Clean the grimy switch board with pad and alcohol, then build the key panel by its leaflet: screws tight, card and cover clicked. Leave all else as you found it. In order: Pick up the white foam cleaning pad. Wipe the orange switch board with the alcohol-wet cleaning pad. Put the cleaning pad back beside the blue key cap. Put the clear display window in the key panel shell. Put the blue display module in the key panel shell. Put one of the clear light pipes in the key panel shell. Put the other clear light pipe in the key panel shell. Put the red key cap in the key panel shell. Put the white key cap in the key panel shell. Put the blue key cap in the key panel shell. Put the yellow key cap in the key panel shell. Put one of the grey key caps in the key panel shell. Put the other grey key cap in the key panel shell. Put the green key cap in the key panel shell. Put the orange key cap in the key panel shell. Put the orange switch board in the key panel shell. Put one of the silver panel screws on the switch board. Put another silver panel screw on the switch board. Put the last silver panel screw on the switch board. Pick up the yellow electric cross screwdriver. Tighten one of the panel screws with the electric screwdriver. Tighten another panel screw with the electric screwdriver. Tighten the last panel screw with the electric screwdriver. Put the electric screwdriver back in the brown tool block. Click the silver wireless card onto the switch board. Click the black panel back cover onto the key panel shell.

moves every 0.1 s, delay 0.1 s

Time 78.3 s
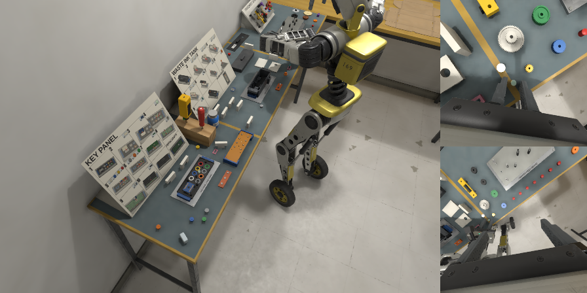C551 R645708676500600500577500563110e713671664 L622774641489594532595500532026e566711587

L500500500500500500493
hold
L500500500500500500496
hold
L500500500500500500497
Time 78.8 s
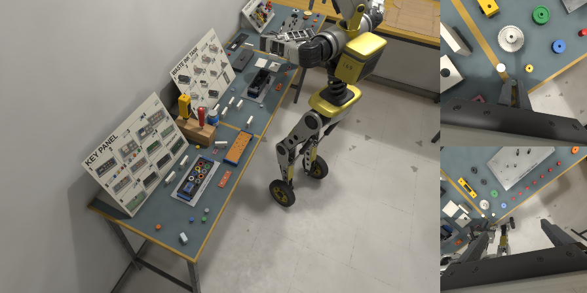C551 R645708676500600500577500563110e713671664 L622774641489594532595500532009e566711587

hold
L500500500500500500497
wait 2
L500493500e498493502
L500484500
L500474500
L500465500
L500461500
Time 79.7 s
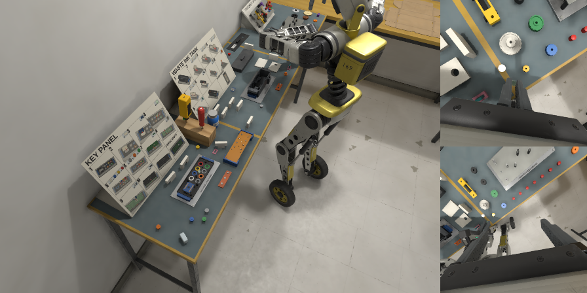C551 R645708676500600500577500563110e713672664 L622763641489594533595500532009e565705588

L500463500
L500472500e498484503
L500483500e499488502
L500492500
hold
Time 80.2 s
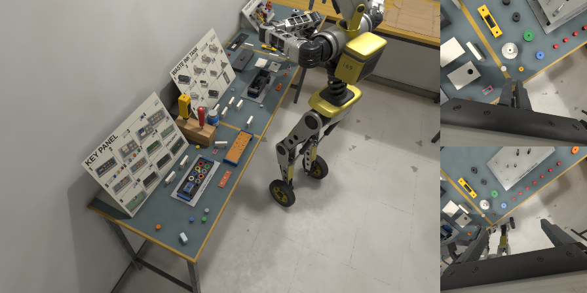C551 R645708676500600500577500563110e713671664 L622750641489594532595500532009e564699590

hold
hold
B500500504
B500500515
B500500530
R498500500 L499500500 B500500545
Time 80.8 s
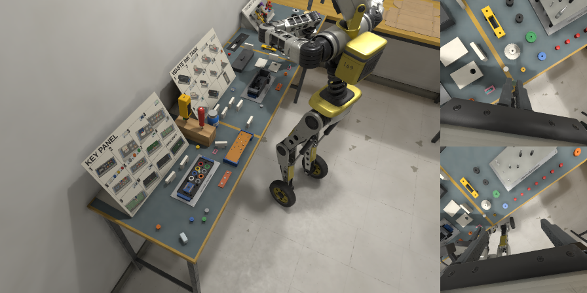C551 R639708675500600500575500567110e708671666 L618750639488594532593500536009e562698586

B500500557
L499500500 B500500566
L499500499 B500500570
B500500569
B500500564
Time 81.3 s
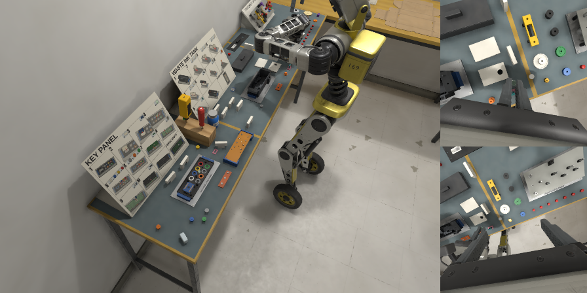C551 R612708670500600500558500581110e685671675 L599750630481594528583500555009e557698568

R500500500 B500500556
B500500544
B500500529
R501500500 L501500501 B500500514
R502500501
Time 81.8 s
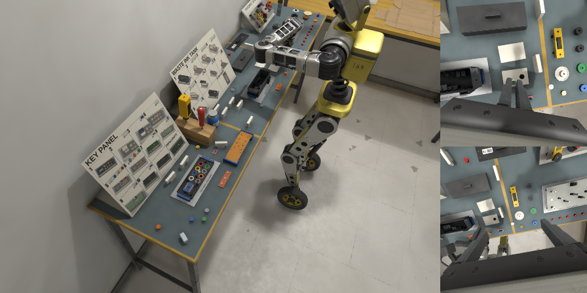C551 R592708662500600500544500590110e660671680 L586750620477594525573500569009e555698550

L501500501
hold
hold
L496500493
L491501483500499500500
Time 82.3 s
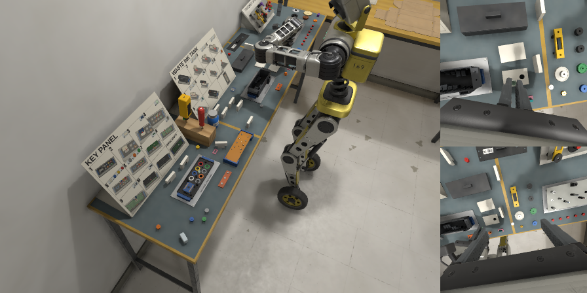C551 R593708662500600500544500590110e660671680 L587750620477594525573500569009e556698550

L483502469500498500500
L476502457500497500500
L472502449500497500500
L471502447500497500500e480496444
L471502446500497500500e484494439
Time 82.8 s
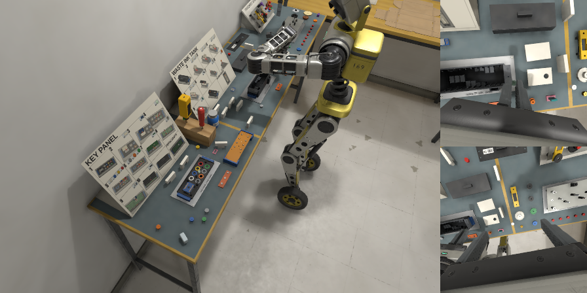C551 R592708662500600500544500590110e660671680 L575751599475594524570500572009e546700532

L470502446499497500500e490495437
L470503446499497500500e496495433
L471503445499497500500e503494431
L471503445500497500500e511493430
L471503446500497500500e518492431
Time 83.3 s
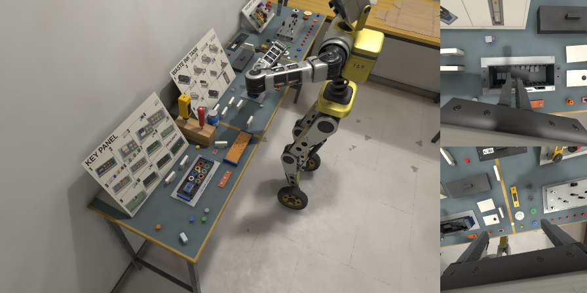C551 R593708662500600500544500590110e660671680 L557752567474594523565500576009e543696488

L470502447500497500500e525489434
L470502446499497500500
L470502445499496500500
L471503446500496500500
L471503446500497500500
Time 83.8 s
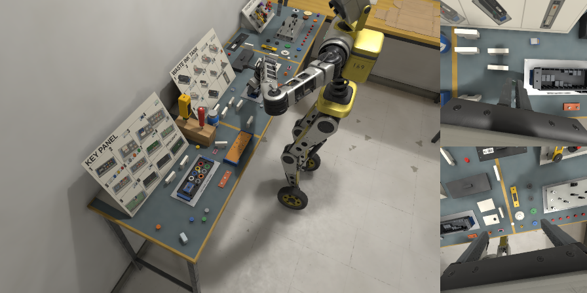C551 R593708662500600500544500590110e660671680 L541754537473594521561500580009e561690455

L471502446500497500500
L470502446499497500500
L470502446499497500500
L470503446500497500500
L471502446500497500500
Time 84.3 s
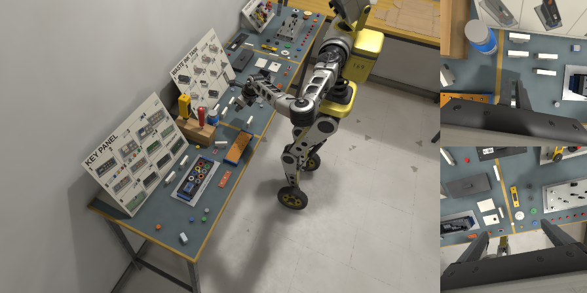C551 R593708662500600500544500590110e660671680 L526755511472594519557500582009e577686442

L471502446500497500500
L471502446500497500500
L470503446499497501500
L470502446499497501500
L471502446500496500500
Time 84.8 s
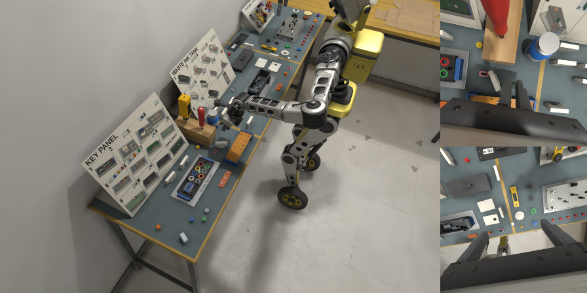C551 R593708662500600500544500590110e660671680 L508756478471594518551500586009e586684438

L471502446500497500500
L471503446499497500500
L471503447499497500500
L474502452500497501500
L478501460
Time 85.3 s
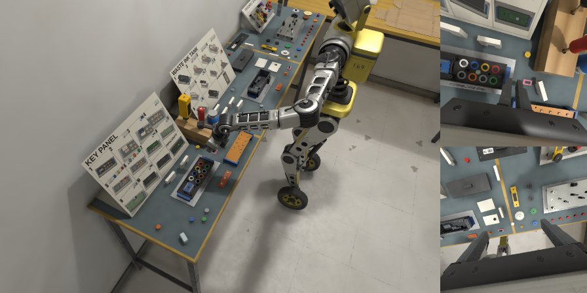C551 R593708662500600500544500590110e660671680 L493757452470594516547499589009e580685440

L485501472499498500500
L491501483
L495500492
hold
hold
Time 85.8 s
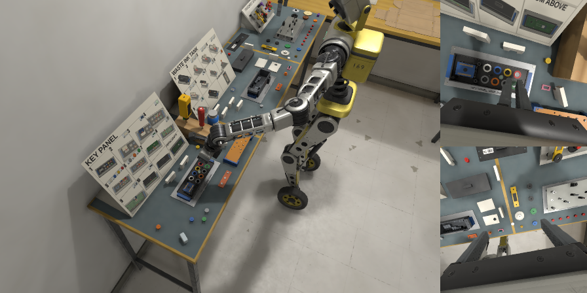C551 R593708662500600500544500590110e660671680 L487758441470594516545500590009e573688445

hold
hold
L500506499
L500512498
L499518498
L499522499
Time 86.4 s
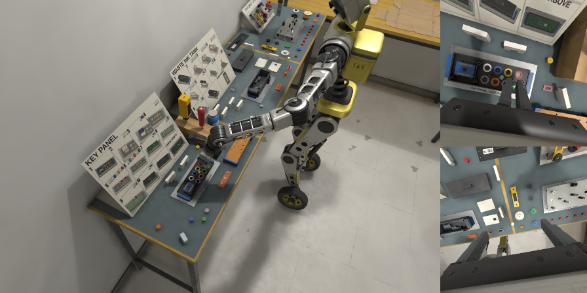C551 R593708662500600500544500590110e660671680 L487761441470594515545500590009e572690446

L500520499
L500515500
L500511500
L500508500
L500504500
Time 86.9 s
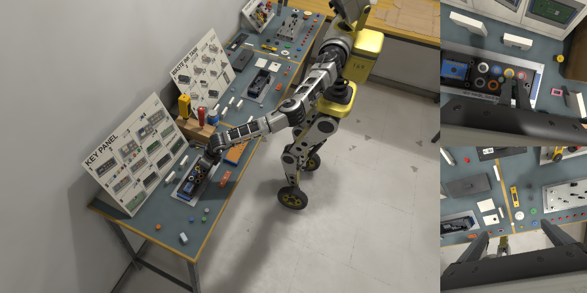C551 R593708662500600500544500590110e660671680 L487769441470594515544500590009e570692447

hold
hold
L501500500499500500500
L501497500
L501499500
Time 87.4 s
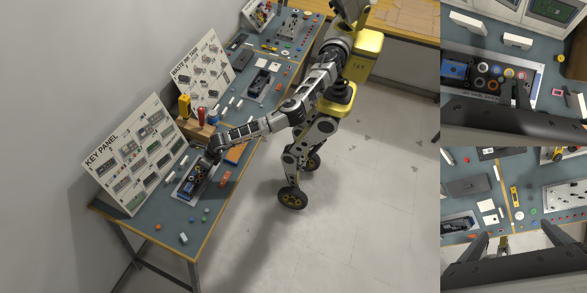C551 R592709662500600500544500590110e660671680 L487769441469594515544501590009e570692447

L500502500
L500504500
L500505500
hold
hold
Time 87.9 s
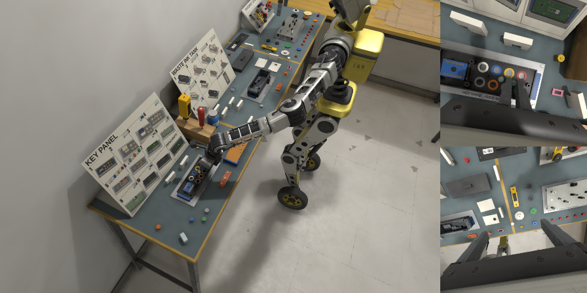C551 R593708662500600500544500590110e660671680 L487769441468594515544501590009e570692447

hold
L500503500
L500500500
L500498500
L499496501
L499498501
L500503500
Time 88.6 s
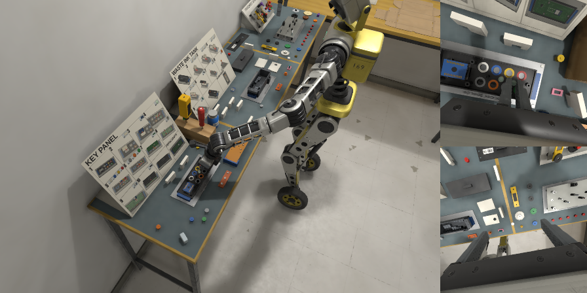C551 R593708662500600500544500590110e660671680 L487769441469594514544501590009e570692447

L500506500
L500506500
hold
hold
hold
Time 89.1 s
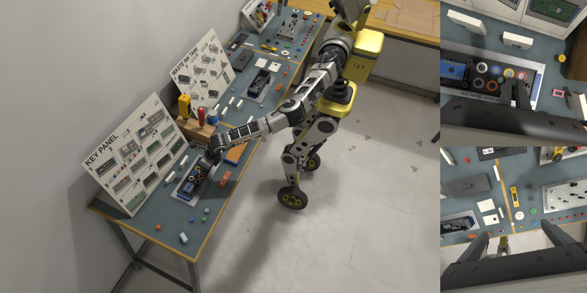C551 R593708662500600500544500590110e660671680 L487770441469594515544501590009e570692447

L500501500500500499507
hold
hold
hold
R496503499500500500460 L500497500
R490507498501500501460 L500489500
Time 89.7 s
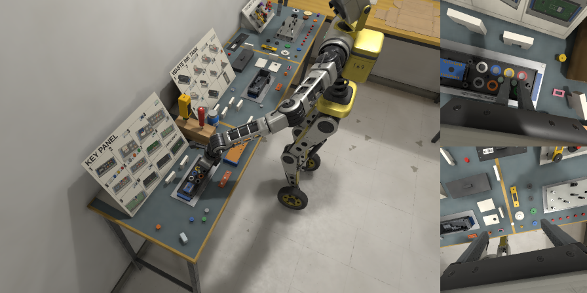C551 R593708662500600500544500590110e660671680 L487770441470594515544500590016e569692448

R480516496502500503460 L502480503
R467525494502500505463 L507473510499500499500
R457532492503500506500 L517475521498500496500
R453535490503501507500 L529483536498500494500
R452537490503501507500 L536488546497500493500
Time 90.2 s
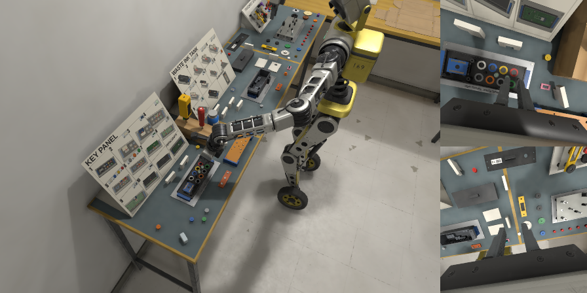C551 R579719659494600503544500590033e650673679 L491760446472595513544501590016e576687443

R451537490503500507500 L539490549497500492500
R450537490504500508500e462510487 L539490549497500491500
R451537490504500508500 L540491548496500491500
R451536490504500508500 L539490549497500492500
R451536490503500508500 L539490549497500491500
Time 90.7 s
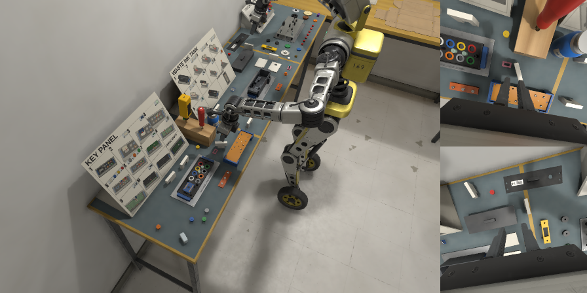C551 R552739654482598509544500590033e630679673 L512754471485599506544501590016e584683438

R454533491503500507500 L537491546497500491500
R459529492503501506500 L533492541497501492500
R469522493502501505500 L526493532498501494500
R480515496502500504500 L517496522499500496500
R489507499 L509498512
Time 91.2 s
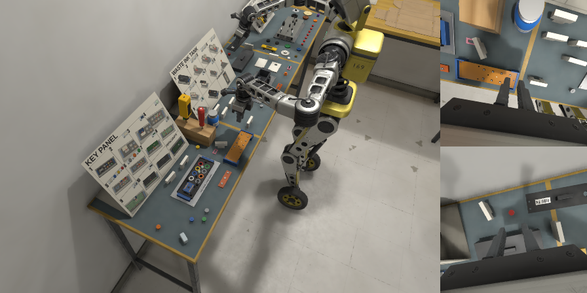C551 R530756649472595514545500589033e613689662 L530749493498600500545501589016e580685440

R495503499 L504499505
L501500501
hold
L500501500500500499500
hold
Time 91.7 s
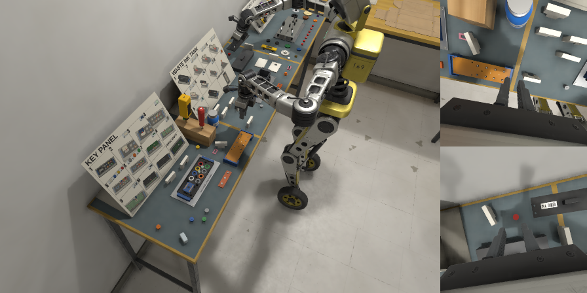C551 R527758649470594516545500589033e611690660 L532748497499600500544500590016e578685441

hold
hold
R495503505
R490507509
R488516510
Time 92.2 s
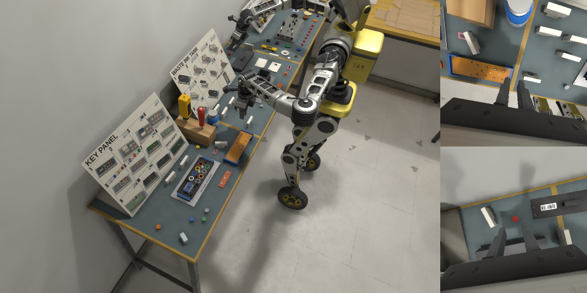C551 R525759651470594516545500589033e611691659 L533748496500600500544500590016e578685441

R489523509500500501500
R493526505
R498523502
R500518500
R500512500
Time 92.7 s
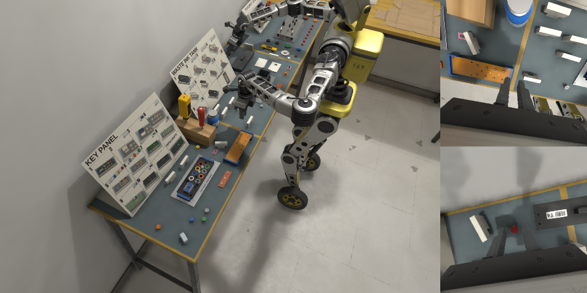C551 R522771654469594516545500589033e607698654 L532748497500600500544500590016e578685441

R500506500
hold
hold
hold
R500500500500500500493
hold
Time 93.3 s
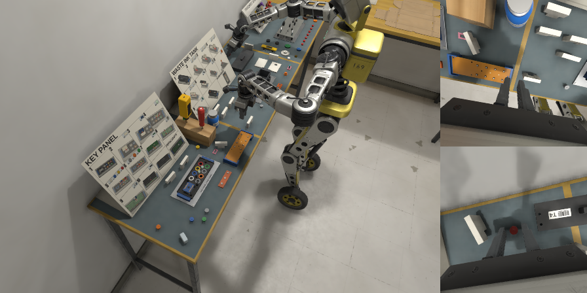C551 R522773654469594516545500589030e607699653 L532748497500600500544500590016e578685441

R500500500500500500493
hold
R500500500500500500493
hold
R500500500500500500494
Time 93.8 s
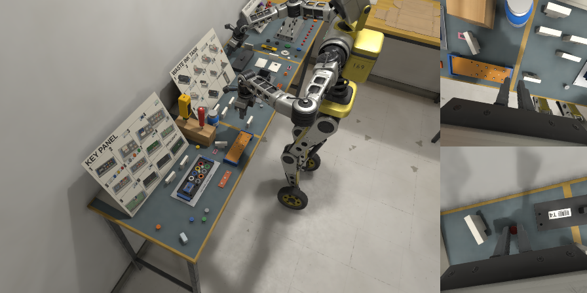C551 R522773654469594516545500589016e607699653 L532748497500600500544500590016e578685441

hold
R500500500500500500494
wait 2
R500492500
R500482500
R503472499
R509467498499500499500
R528472493498500496500
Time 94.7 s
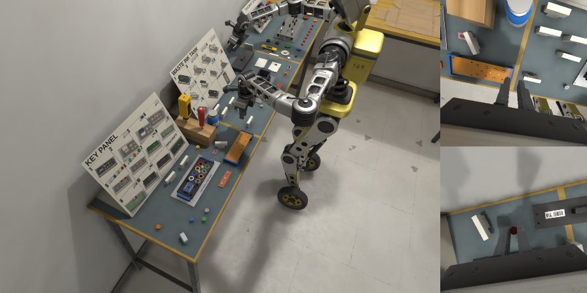C551 R523764653469594516545500589015e609693658 L532748496500600500544500590016e578685441

R548481488497500493500
R559487485496500492500
R562489484495500491500
R564491484495500490500
R564491483495500490500e532490519
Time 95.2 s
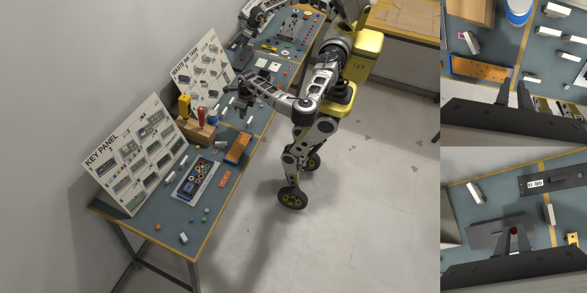C551 R550754646481598509545500589015e627686672 L533748497500600500544500590016e578685441

R564491483496500491500e533490516
R563491484496500491500e533493514 Le500498500
R557492485496500491500e530495511
R549493487497500492500
R535495491498500494500
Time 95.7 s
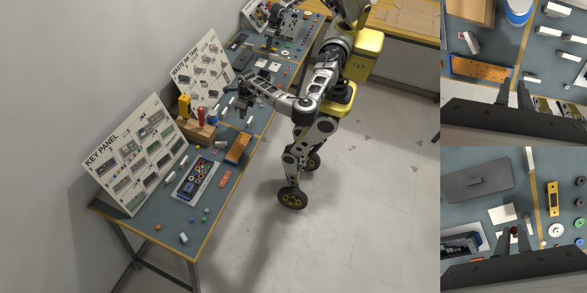C551 R580750638494600503545500589015e641683678 L533748497500600500544500590016e578685441

R521497495498500497500
R510499497
hold
R500500500500500499500
hold
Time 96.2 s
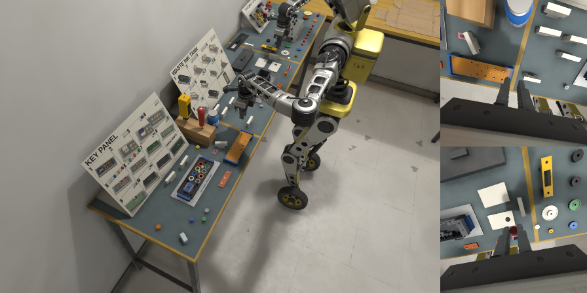C551 R591748635499600500545500589015e647682679 L532748497500600500544500590016e578685441

hold
B500500499
B497500493
B492500481
R501500500 B486500467
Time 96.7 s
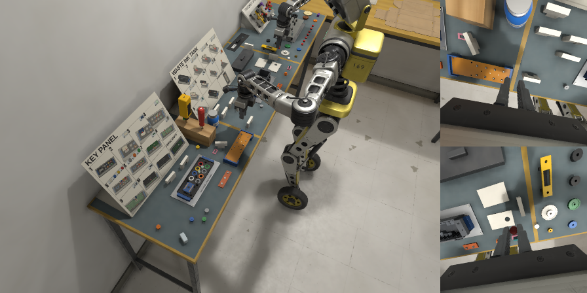C551 R591748635500600500546500589015e648682679 L532748497500600500545500589016e578685442

L501499501 B480501454
B475501443
R501500500500501500500 L500499501 B472502435
B470502430
B469502427
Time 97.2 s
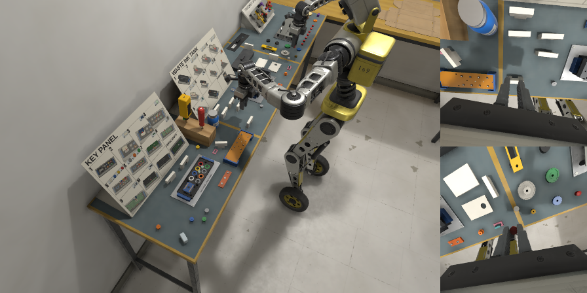C551 R618748639500600500561500579015e681682672 L534748514500600500561500580016e568685451

B469502427
B470502429
B472502434
B475502441
B479501451
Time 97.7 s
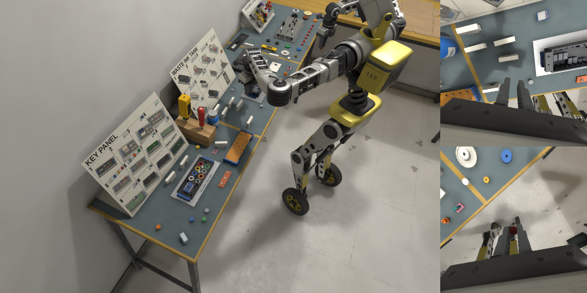C551 R657748635500600500581500559015e726683650 L543748538500600500580500560016e558685468

B484500463
L499501500 B490500476
R499500500 L499501499 B496500489
R498500500 B500500490
B501500482
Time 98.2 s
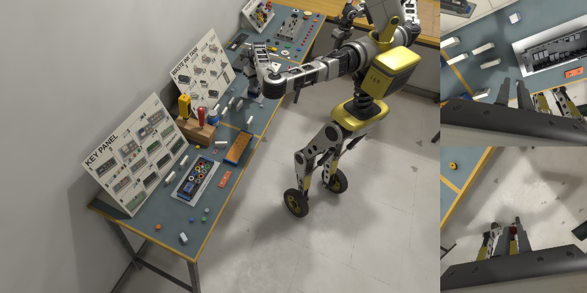C551 R674748630500600500587500549015e745682635 L548748547500600500587500550016e555685477

B500500475
B499500480
hold
R500500500500499500500
hold
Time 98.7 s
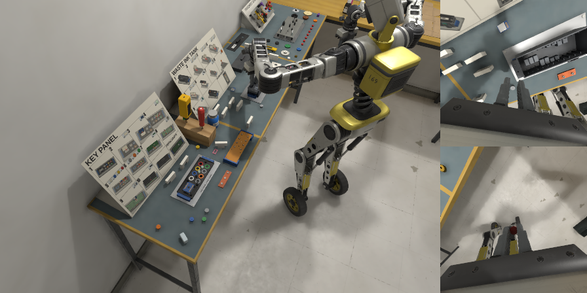C551 R680748630500600500590500543015e751682632 L550748555500600500589500545016e553685483

R500500500
hold
hold
R500500500 L504501507500500500517
L510502517
L519503530500499500500
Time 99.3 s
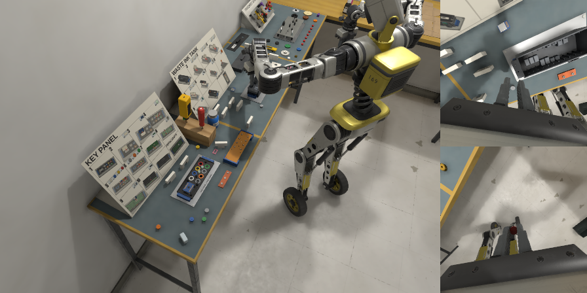C551 R679748630500600500590500544015e751683632 L551748557500600500589500545033e551686486

L527504542500498500500
L531505549500498500500
L532506552500498500500
L533506552500498500500
L533505552e504513561
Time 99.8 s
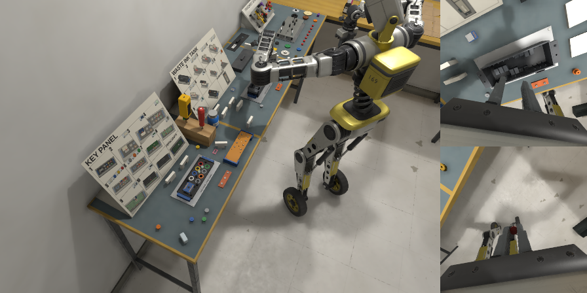C551 R679748630500600500590500544015e751683632 L566751581500600499588500548033e547696515

L533505552501498500500e509509559
L533505553e514509557
L533506553501498500500e519508556
L533506552
L533505552501498500500
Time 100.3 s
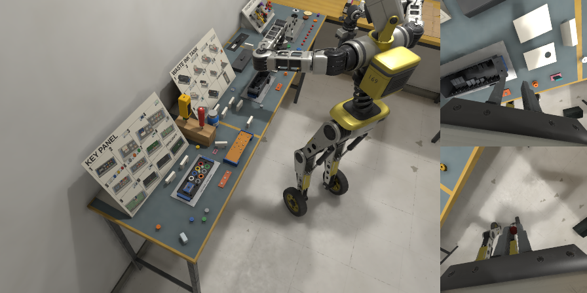C551 R679748630500600500590500544015e751683632 L583754606500600500586500551033e554700541

L533505552
L533506552500499500500
L532506552500498500500
L529505547501498500500
L524504539
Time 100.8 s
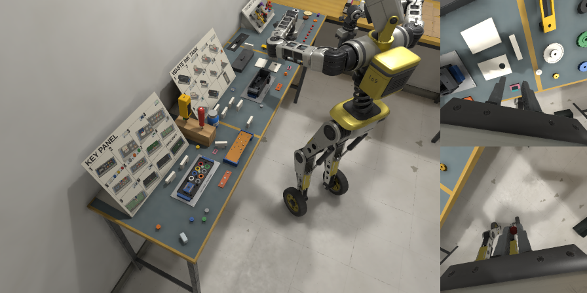C551 R679748630500600500590500544015e751683632 L603757637500600499584501554033e580702572

L516503528
L509502517501499500500
L503501508
hold
hold
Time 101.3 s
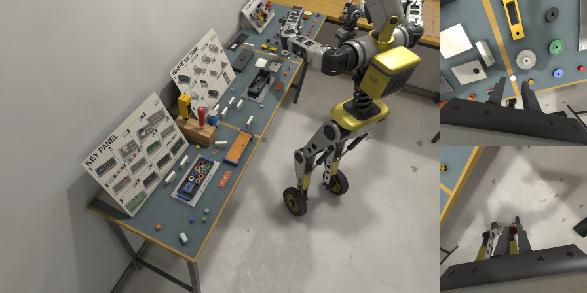C551 R679748630500600500590500544015e751683632 L610758648500600500583500555033e590701579

hold
hold
L504504495
L507509491
L507518490e494508495
L506525492
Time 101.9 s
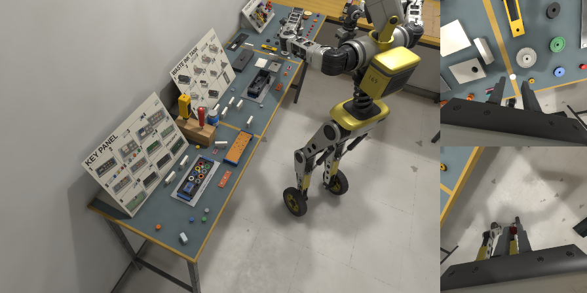C551 R679748630500600500590500544015e751683632 L611760646500600500584500555033e589702577

L505525496
L502523498
L500517500
L500512500
L500506500
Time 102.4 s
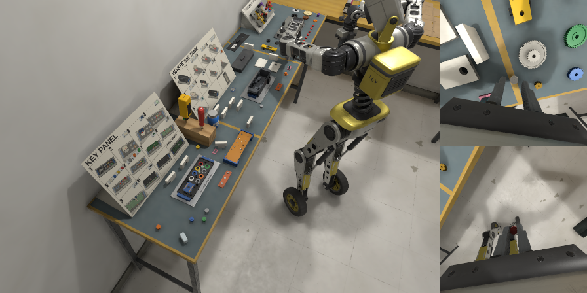C551 R679748630500600500590500544015e751683632 L613772644500600500583500555033e589708576

hold
hold
L500500500500501500493
hold
L500500500500500500493
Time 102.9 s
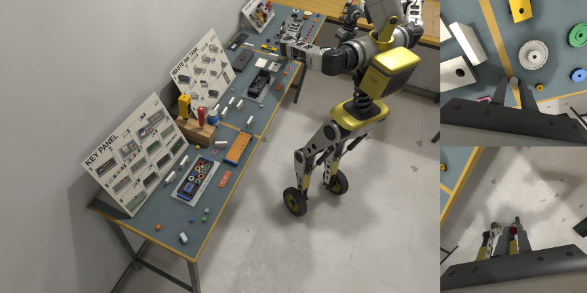C551 R679748630500600500590500544015e751683632 L613774644500600500584500554026e590708576

hold
L500500500500500500493
hold
L500500500500500500494
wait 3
R500492500 L500492500
